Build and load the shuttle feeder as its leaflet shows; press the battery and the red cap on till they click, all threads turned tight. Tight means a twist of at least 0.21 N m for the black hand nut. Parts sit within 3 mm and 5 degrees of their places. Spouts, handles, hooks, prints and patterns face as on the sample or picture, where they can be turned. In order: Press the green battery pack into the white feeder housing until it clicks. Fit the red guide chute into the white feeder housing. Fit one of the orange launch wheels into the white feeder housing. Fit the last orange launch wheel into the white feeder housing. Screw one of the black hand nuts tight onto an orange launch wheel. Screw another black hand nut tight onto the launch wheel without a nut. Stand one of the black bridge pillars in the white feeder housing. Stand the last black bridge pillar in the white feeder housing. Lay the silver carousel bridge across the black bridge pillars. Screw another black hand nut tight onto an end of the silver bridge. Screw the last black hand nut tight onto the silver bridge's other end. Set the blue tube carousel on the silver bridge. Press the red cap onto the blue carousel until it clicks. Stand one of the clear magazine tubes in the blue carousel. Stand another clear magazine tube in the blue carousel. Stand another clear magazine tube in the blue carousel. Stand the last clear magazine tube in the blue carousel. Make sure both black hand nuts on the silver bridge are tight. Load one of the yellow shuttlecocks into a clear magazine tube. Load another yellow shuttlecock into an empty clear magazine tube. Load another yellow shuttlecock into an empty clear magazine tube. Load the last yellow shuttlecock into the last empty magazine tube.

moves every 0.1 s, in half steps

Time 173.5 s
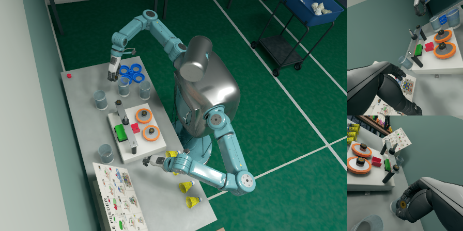C559 R448781476500600501462500408024t515527624i521566625m504565625e489741563 L514783346500600500594500465085t515503625i521403626m504404625e605749321

R535458402500514500500
R536462400500514500500
R536464398497514499500
R538466397497514499500
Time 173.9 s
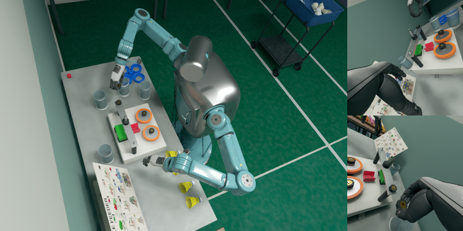C559 R456772454500600501453501412024t515527624i521566625m504565625e477732550 L514783346500600500594500465085t515503625i521403626m504404625e605749321

R538470397498514501500e454448408
R538472397498514501500e464442398
R538474397499514498500e471446389
R537478395499516498500e478452387
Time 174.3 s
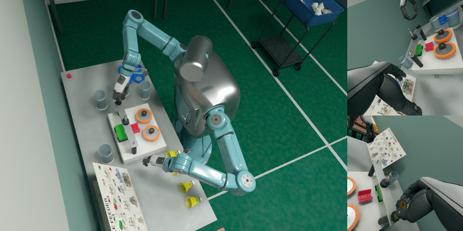C559 R464767432501600501444501417024t515527624i521566625m504565625e469720528 L514783346500600500594500465085t515503625i521403626m504404625e605749321

R536482394498514501500e488458383
R539486395498514501500e498464382
R539488395498514501500e508470380
R538496393498514501500e516478379
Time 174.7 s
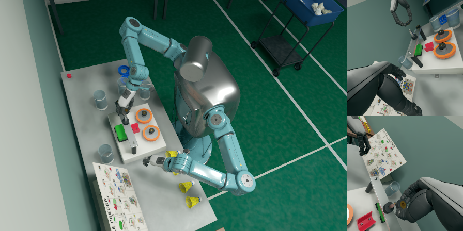C559 R472764409500600500435501424024t515527624i521566625m504565625e468712502 L514783346500600500594500465085t515503625i521403626m504404625e605749321

R538502393500514500500e523486381
R539512395500514500500e530496383
R538524399498514501500e536506387
R531544410498512501500e534522399
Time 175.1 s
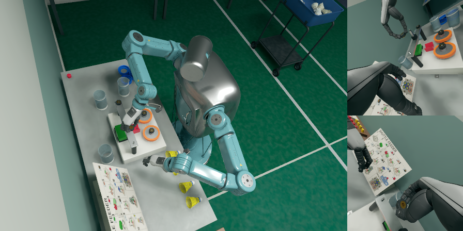C559 R480766389501600501428501431024t515527624i521566625m504565625e475710476 L514783346500600500594500465085t515503625i521403626m504404625e605749321

R526558425498512501500e520550414
R517562453498510501500e502566442 Le500498500
R508552480498506501500e494556470
R502528495e494530489
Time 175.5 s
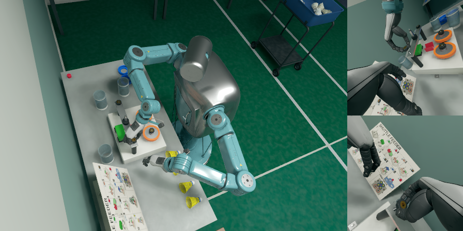C559 R484779377501600500423500436024t515527624i521566625m504565625e477722462 L514783346500600500594500465085t515503625i521403626m504404625e605749321

Re497512497
R498502501
hold
hold
